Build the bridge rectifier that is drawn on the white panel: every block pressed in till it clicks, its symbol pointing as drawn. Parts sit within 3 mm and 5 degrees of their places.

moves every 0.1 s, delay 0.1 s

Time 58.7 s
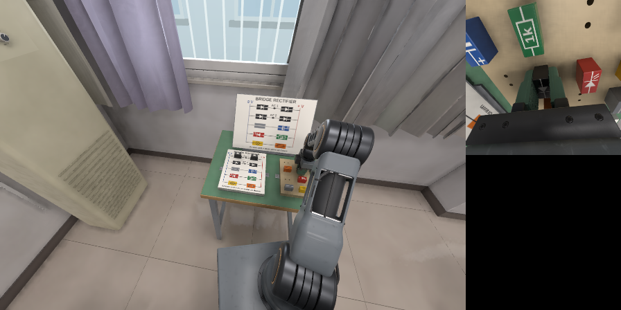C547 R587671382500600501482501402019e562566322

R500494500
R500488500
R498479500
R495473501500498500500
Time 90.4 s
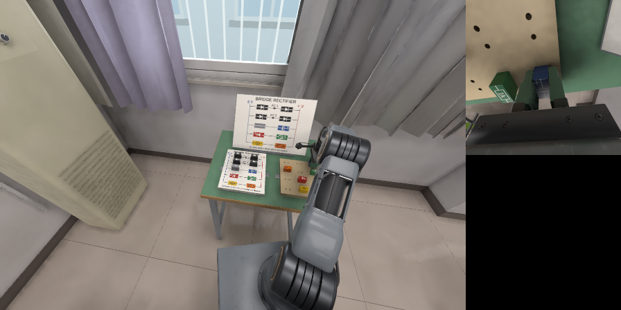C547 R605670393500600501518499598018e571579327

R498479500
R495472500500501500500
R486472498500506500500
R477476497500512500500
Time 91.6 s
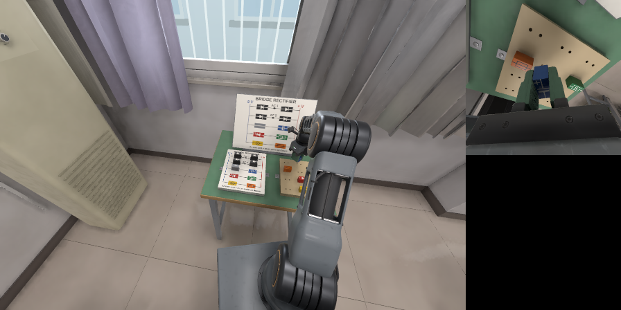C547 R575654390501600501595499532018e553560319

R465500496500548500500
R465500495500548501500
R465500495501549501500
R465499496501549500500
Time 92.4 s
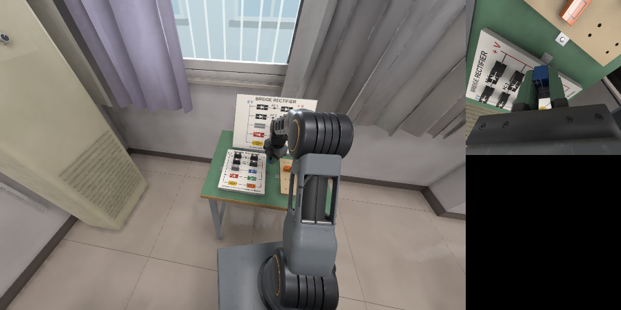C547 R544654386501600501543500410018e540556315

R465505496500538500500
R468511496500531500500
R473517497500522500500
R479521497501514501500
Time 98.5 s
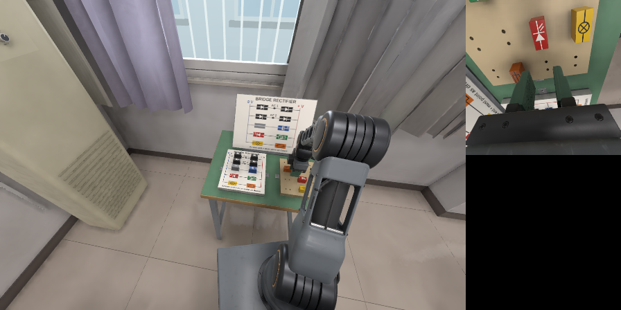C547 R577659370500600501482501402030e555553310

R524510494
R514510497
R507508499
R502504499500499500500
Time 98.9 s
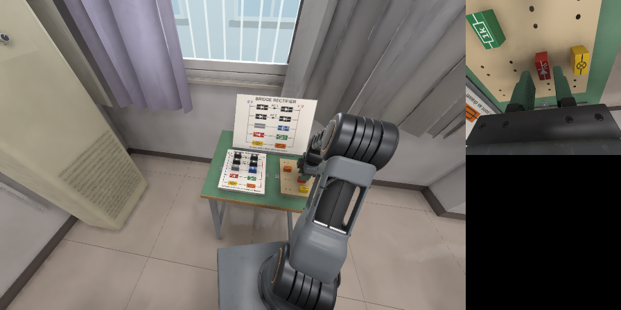C547 R584663369501600501483501402030e559555311

hold
R500500500
hold
R500502500
R500505500
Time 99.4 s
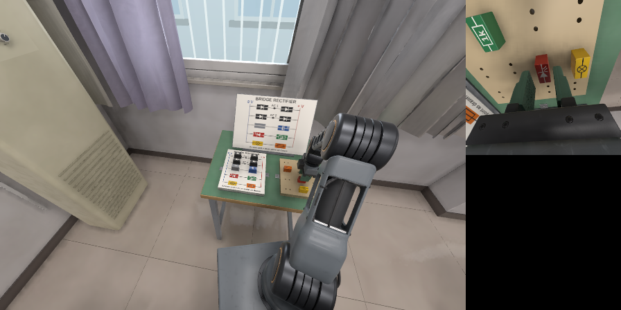C547 R584663369500600501483501401030e559556311

R501509501
R501512501
R500514500
R500511500
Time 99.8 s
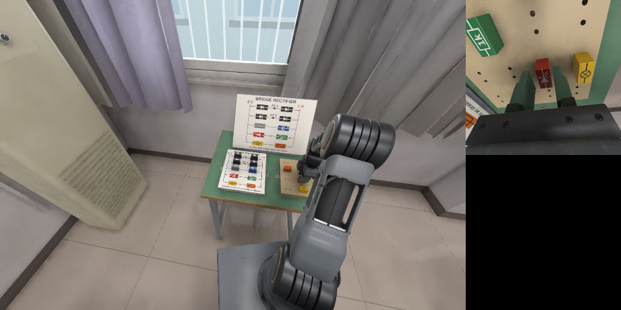C547 R585667369500600501483501401030e560558314

R500508500
R500504500
R500502500500500500479
R500501500
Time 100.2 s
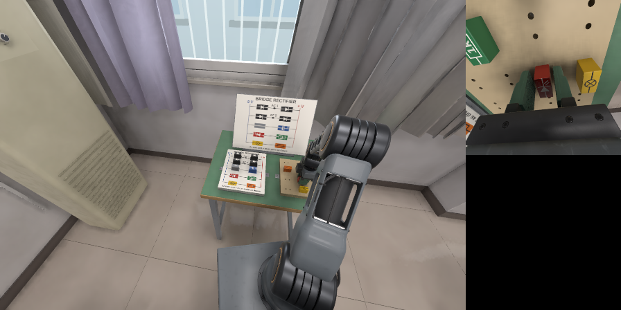C547 R585670369500600501483501401030e561559315

hold
hold
hold
hold
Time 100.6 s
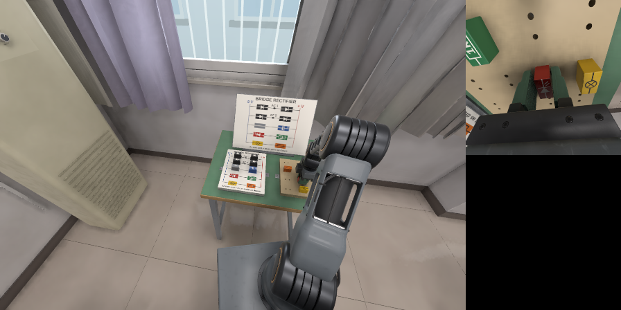C547 R585671369500600501483501401019e561559315

hold
hold
R500498500
R500492500
R499485500
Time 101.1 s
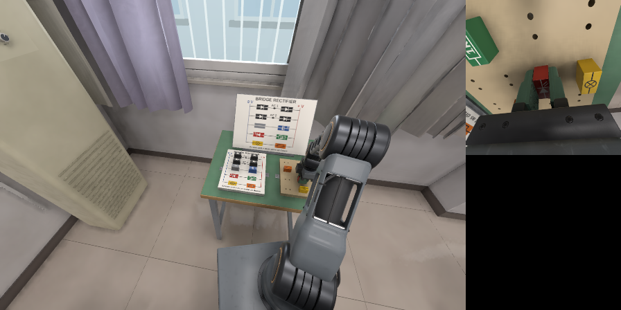C547 R585670369500600501483501401018e560559314

R497477500
R492472501500498500500
R483472502500492500500
R474478503500485500500
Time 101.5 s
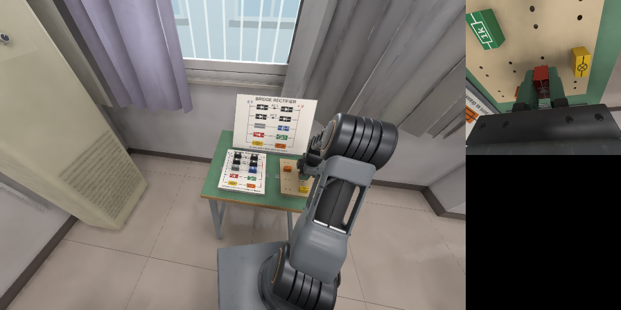C547 R581658369501600501488501401018e556553309

R468486503500478500500
R465492503500470500500
R464496504500462501500
R463499504500456501500
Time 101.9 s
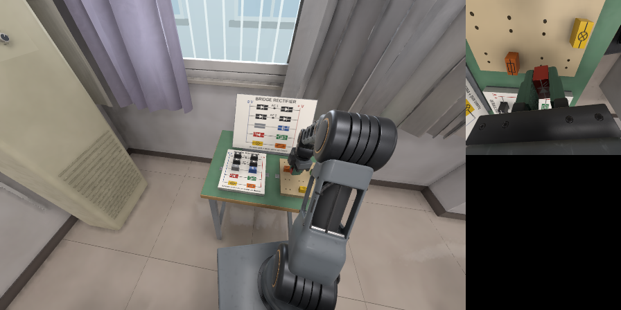C547 R568654370501600502523501403018e549550306

R463501503500453501500
R464500503500452500500
R464500504501452500500
R464500504501451500500
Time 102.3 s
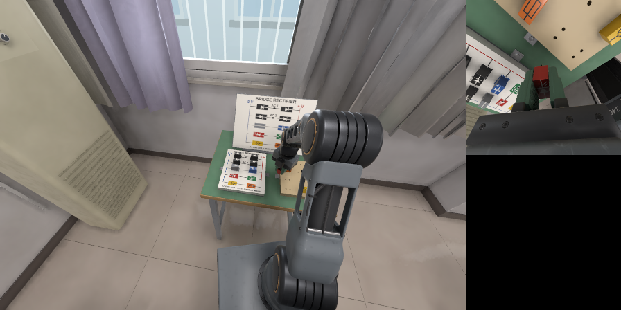C547 R552654372500600502581501441018e543550307

R464500503500451500500
R464500503500452500500
R464500504500452500500
R463500504500452500500
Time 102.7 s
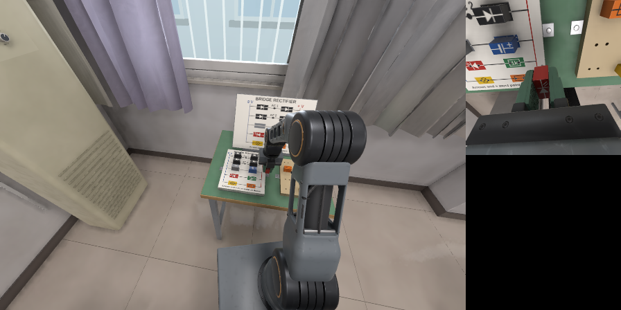C547 R536654373500600502599500510018e537550308

R463500504500451500500
R464500503500452500500
R464500503500454500500
R464502504500458500500
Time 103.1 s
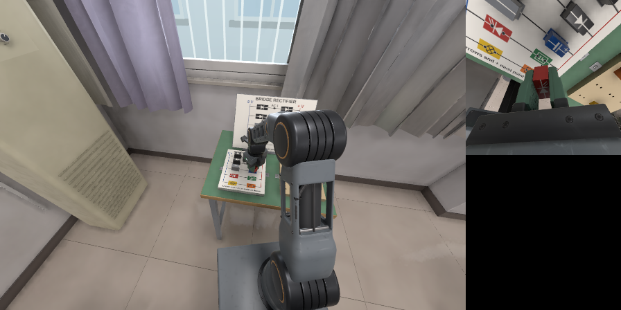C547 R520654375500600501568499573018e531552309

R465507504500464500500
R468513503500472500500
R474519503500480500500
R482521502500488500500
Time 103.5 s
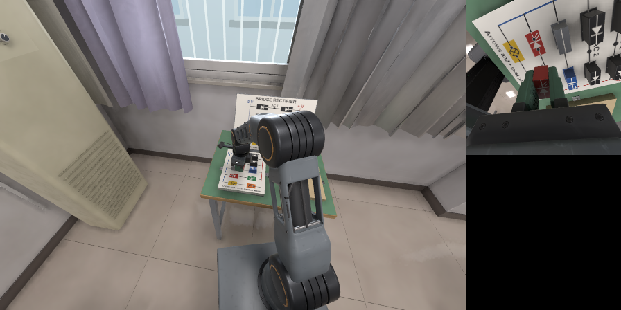C547 R505658376500600501525499597018e524556313

R491518501500495500500
R497512500
R500506500
hold
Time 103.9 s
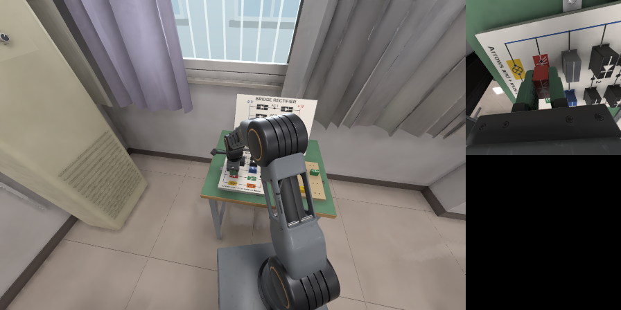C547 R502665377500600501517499599018e522559316

hold
hold
R499500499
R498501499500500501500
R498503499
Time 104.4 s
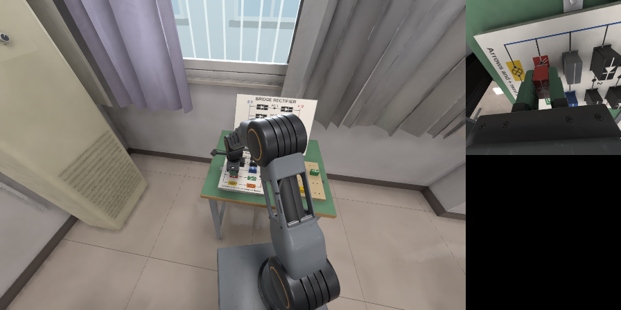C547 R501666377499600501517499598018e522559316

R500505500
R500505500
R500505500
R500506500
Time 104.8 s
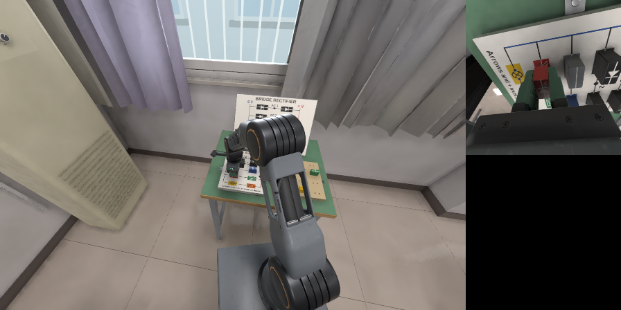C547 R501668376499600501517499598018e522560317

R500506500
R500505500
R500505500
R500506500
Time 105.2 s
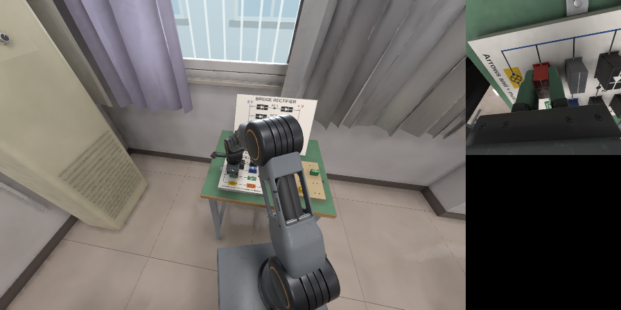C547 R501670377499600501517499598018e521561319

R500507500
R500509500
R500511500
R500500501
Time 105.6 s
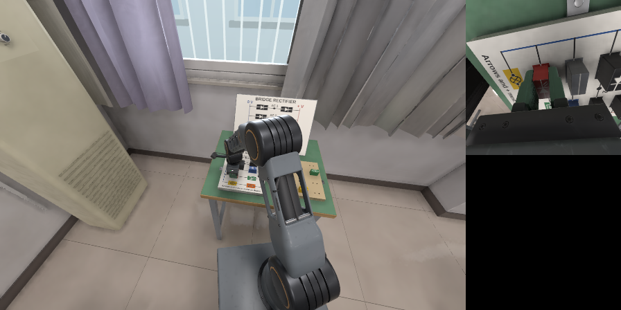C547 R501670377499600501517499598018e521561319

hold
hold
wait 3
R500499500
R500498500
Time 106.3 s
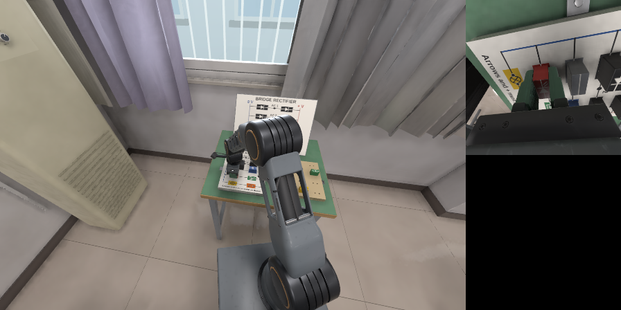C547 R501670377499600501517499598018e521561319

hold
hold
R500500500
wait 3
R500500500500500500510
R500500500500500500507
hold
hold
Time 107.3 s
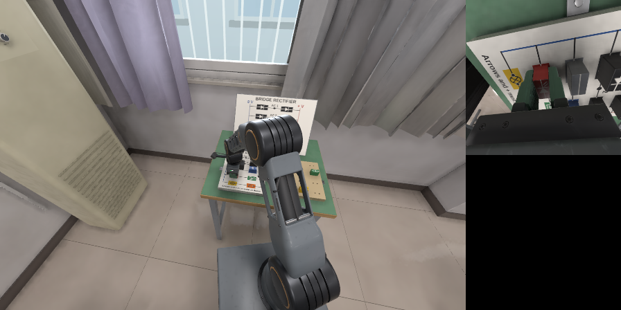C547 R501670376499600501517499598022e521561318

hold
hold
R500497500500500500505
R500491500
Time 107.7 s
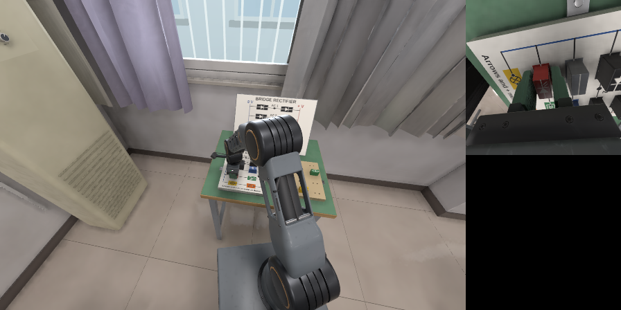C547 R501670376499600501517499598025e521561318

R502484500
R507478500
R517476500
R532480501
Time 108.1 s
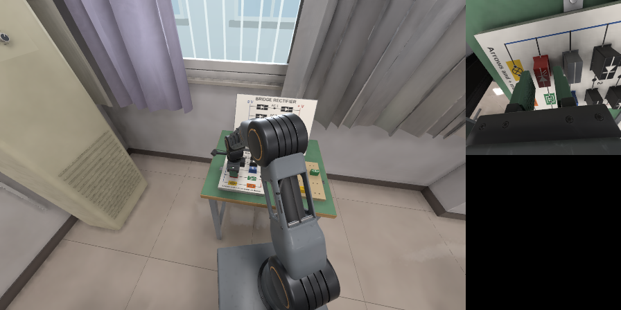C547 R503662377499600501517499598030e524556314

R545487501
R551494502
R553499502
R553500502
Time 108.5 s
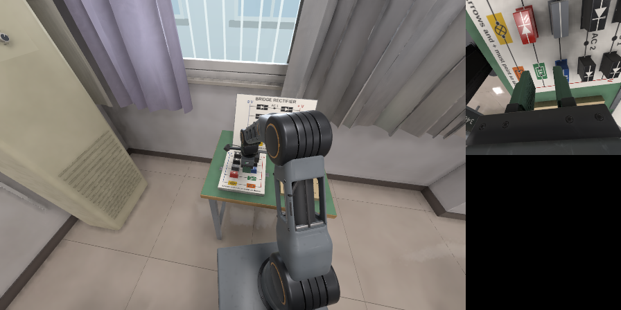C547 R523658377499600501517499598030e534553312

R553500501
R553500501
R553501502
R553501502
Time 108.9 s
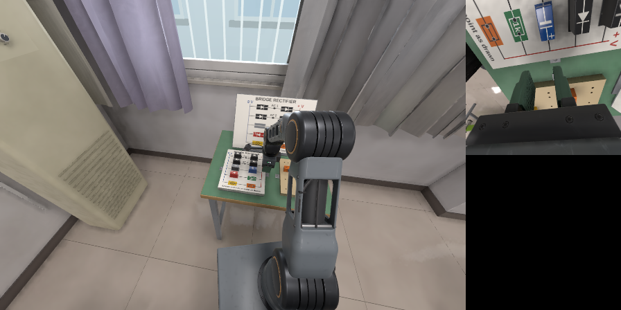C547 R549658378499600501517499598030e543553312

R553500502
R554499502
R553500502
R553501502
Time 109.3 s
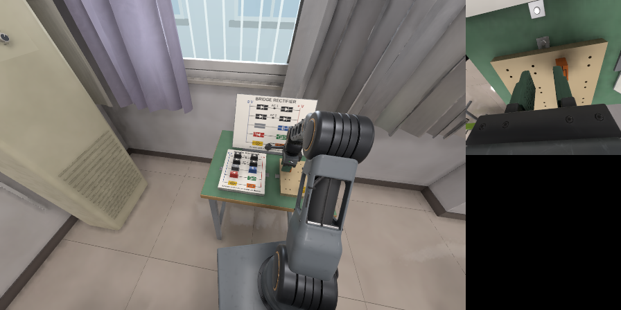C547 R572658378499600501517499598030e553556314

R552500502
R551501501
R548503502
R540506502
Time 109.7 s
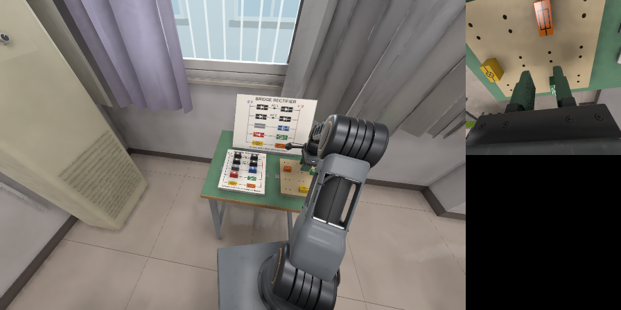C547 R592658379500600501517499598030e563561315

R529509501
R517511500
R508510500
R503505500
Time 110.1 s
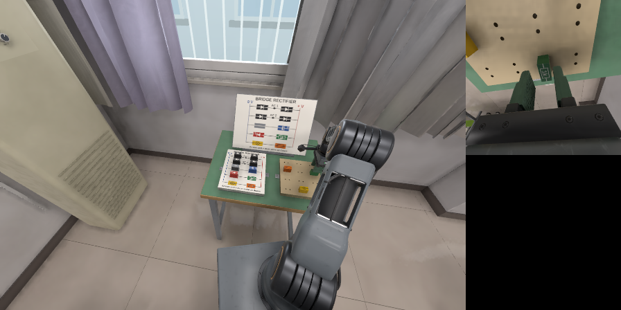C547 R603662379500600501517499599030e568565317

R501501500
hold
hold
R500504501
R500509501
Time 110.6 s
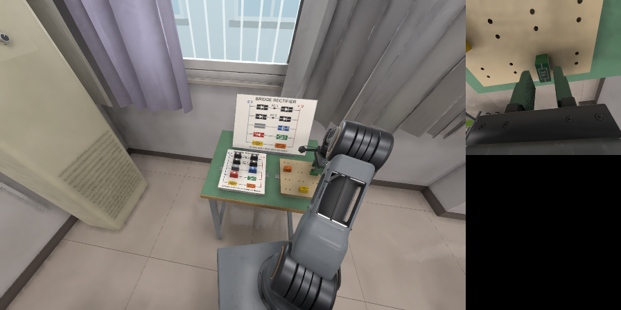C547 R603663379500600501517499598030e568566318

R500513501
R500514500
R499513500
R499509500
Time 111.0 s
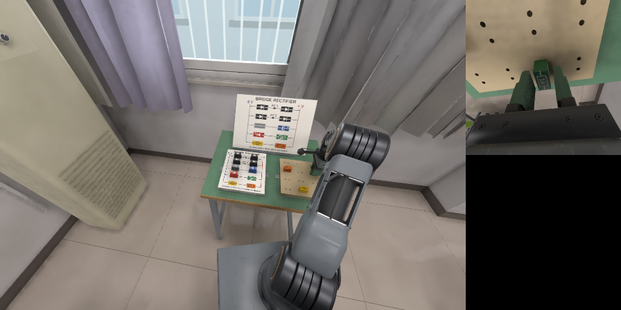C547 R603668379500600501517499598030e569569320

R500505500
R500503499
hold
R500500500
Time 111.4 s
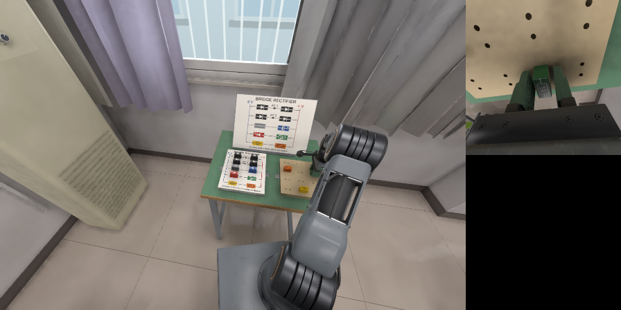C547 R603671379500600501517499598030e570569320

R500500500500500500479
hold
R500500500
hold
hold
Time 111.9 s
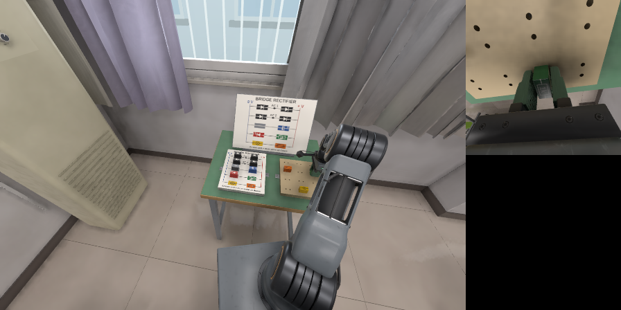C547 R603671379500600501517499598019e570569320

hold
R500499500
R500494500
R500488500
R498480500
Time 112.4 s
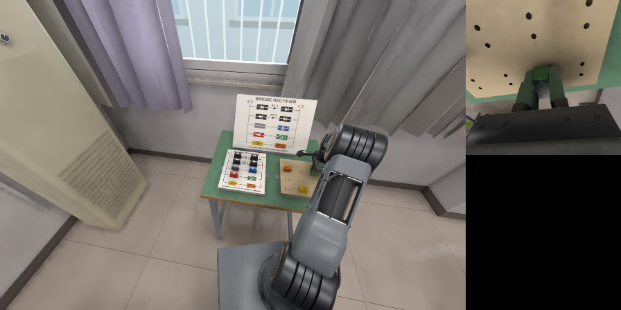C547 R603669379500600501517499598018e569568319

R494473500
R482470498
R468472497
R457482496
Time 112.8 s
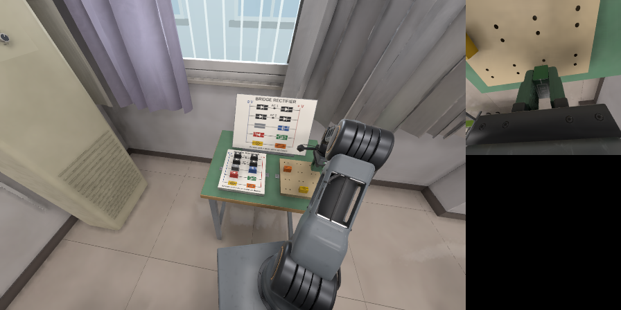C547 R598658379500600501517499598018e563560315

R451492496
R448498495
R448499496
R448499495
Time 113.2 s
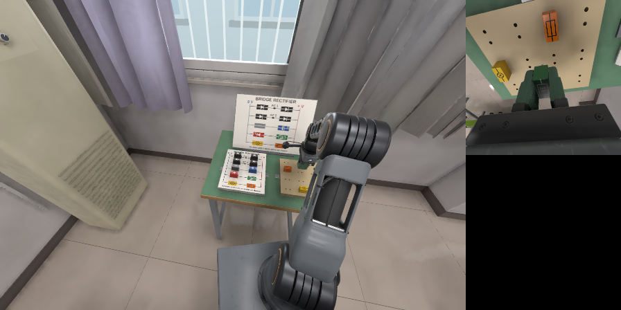C547 R574654377501600501517499598018e553554311

R448500495
R447500495
R449500496
R449500496
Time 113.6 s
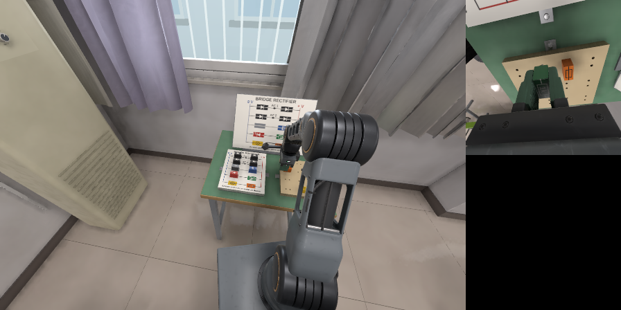C547 R554654375500600501517499598018e544551309

R449501495
R451506496
R455512496
R466518497
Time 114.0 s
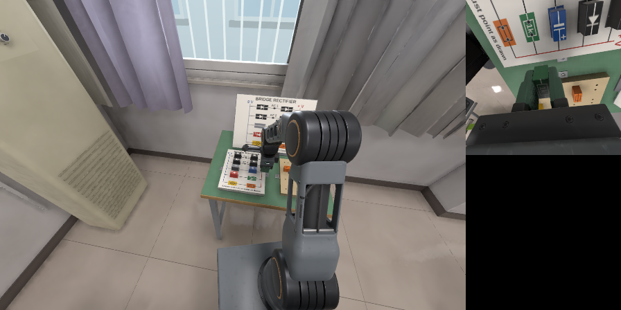C547 R532656373500600501517499598018e535551309

R477522498
R489520500
R496514500
R499507500
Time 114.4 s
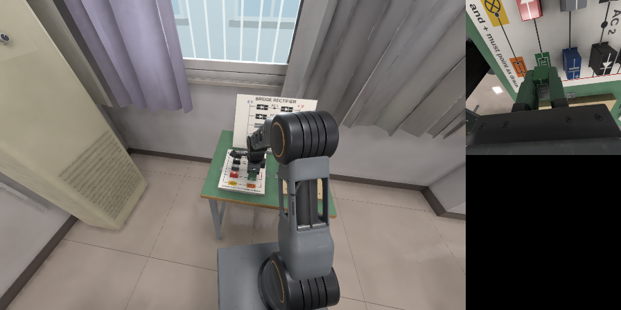C547 R524664372500600501517499598018e532554313

R500502500
hold
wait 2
R501501501
R501502501
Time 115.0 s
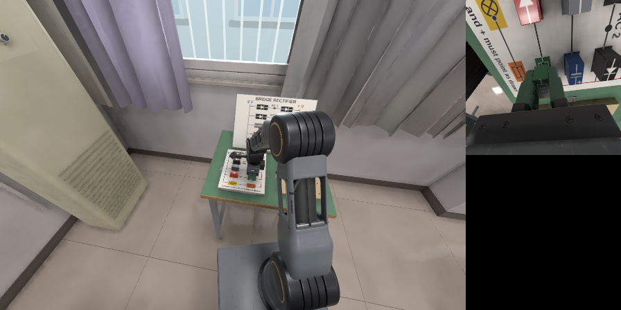C547 R523665373500600501517499598018e532555314

R501503501
R501505500
R500506500
R500506500
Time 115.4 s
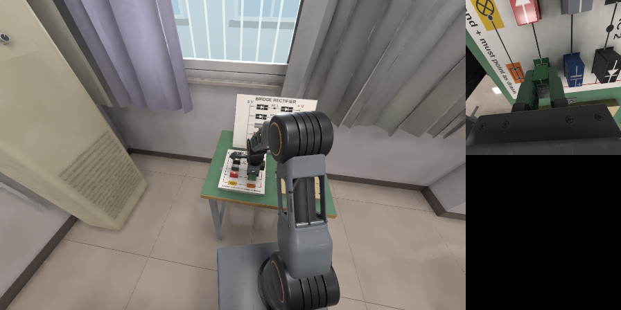C547 R524667373499600501517499598018e532555315

R500505500
R500505500
R500506500
R500506500
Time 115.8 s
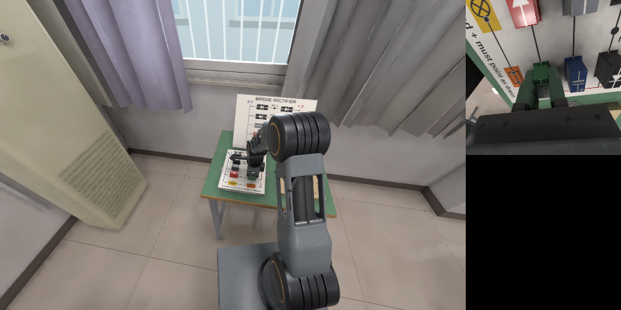C547 R524670373500600501517499598018e532557316

R500505500
R500508500
R500510500
R500500501
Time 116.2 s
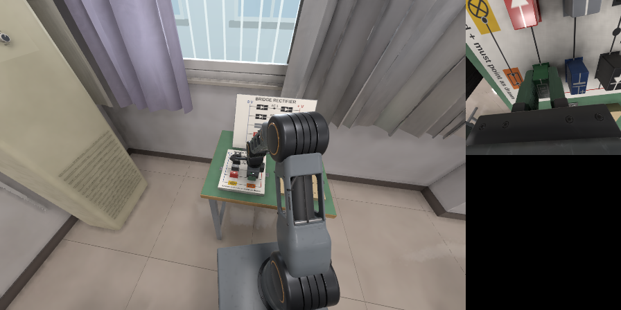C547 R524670373500600501517499598018e532557317

hold
hold
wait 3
R500499500
R500498500
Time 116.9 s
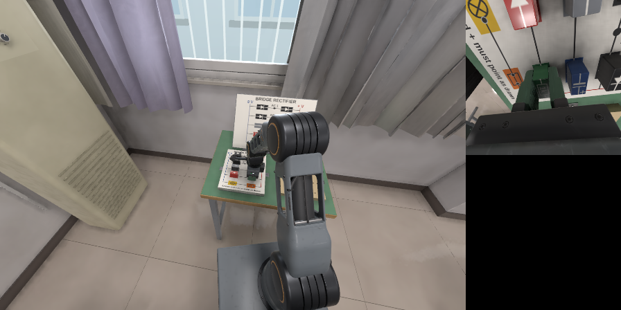C547 R524670373500600501517499598018e532557316

hold
hold
R500500500
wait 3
R500500500500500500510
R500500500500500500507
hold
hold
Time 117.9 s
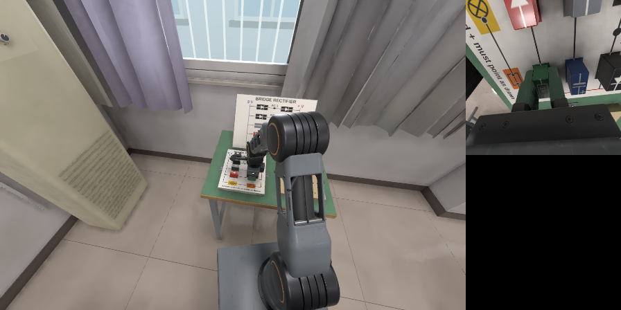C547 R524670373500600501517499598022e532557316

hold
hold
R500498500500500500505
R500492500
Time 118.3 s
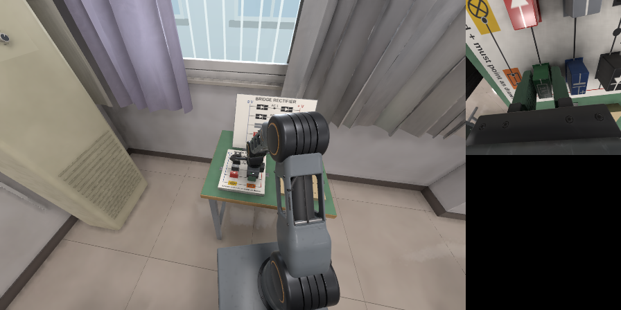C547 R524670373500600501517499598025e532557316

R502485500
R506479498
R513478496
R526481492
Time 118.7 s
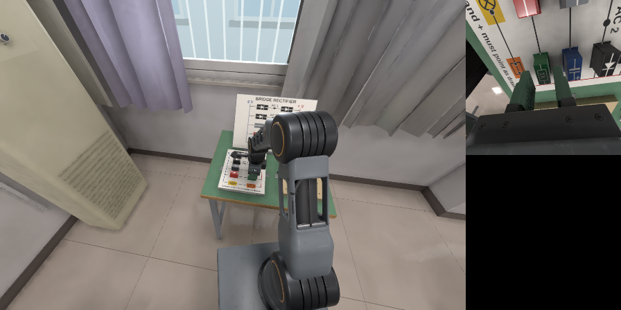C547 R526662372500600501517499598030e534553311

R538487488
R545493486
R547498485
R547500485500500499500
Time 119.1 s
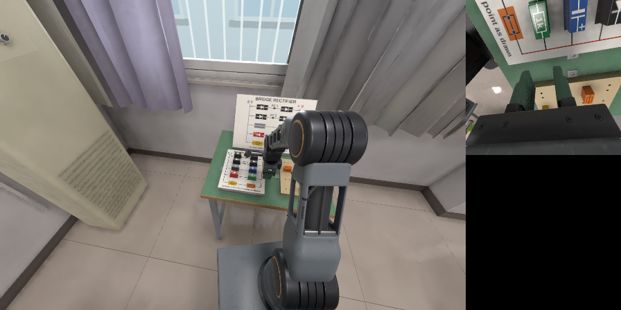C547 R545658366499600501517499598030e541549305

R548500485
R548500486
R547501485
R546502486
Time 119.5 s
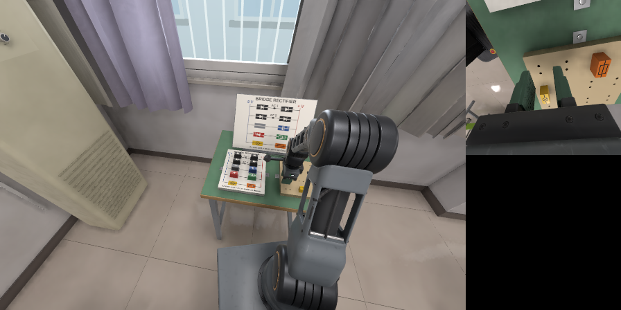C547 R565658360500600501517499598030e549548302

R541503488
R534507490
R525510492
R515511496
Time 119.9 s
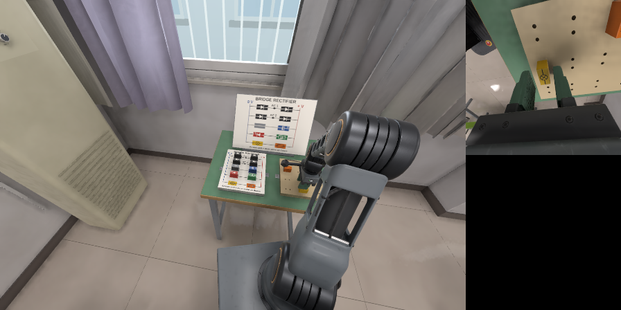C547 R580661355500600501517499598030e556549302

R507509498
hold
hold
hold
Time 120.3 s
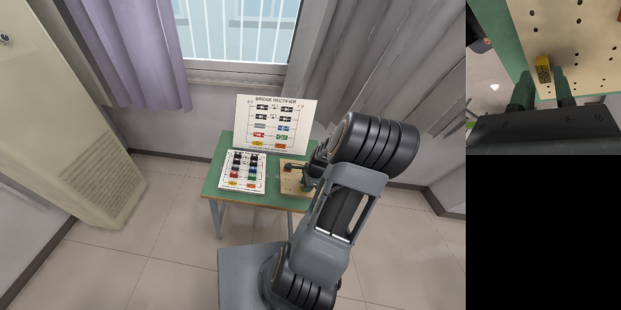C547 R582663355501600501517499598030e557550303

R501504501
R501508501
R501512500
R500514500
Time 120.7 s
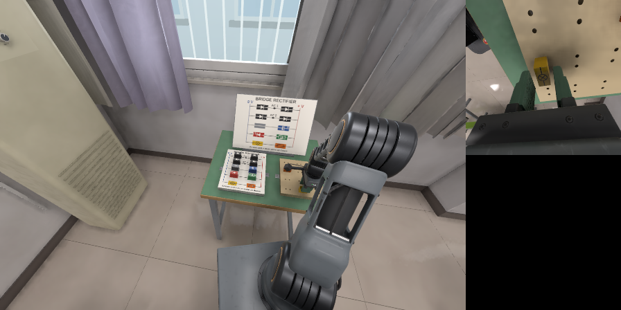C547 R582666355501600501517499598030e558551305

R500512500
R500509500
R500505500
R500503500
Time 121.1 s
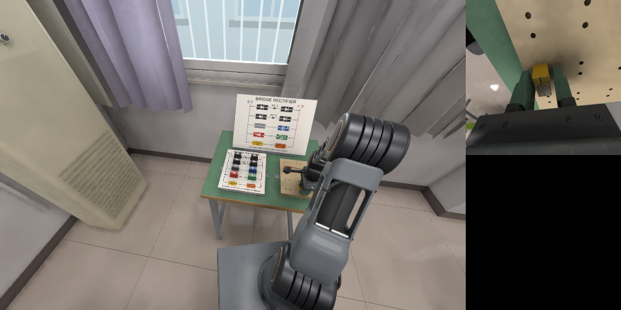C547 R582670355501600501517499598030e559553308

hold
hold
R500500500500500500479
hold
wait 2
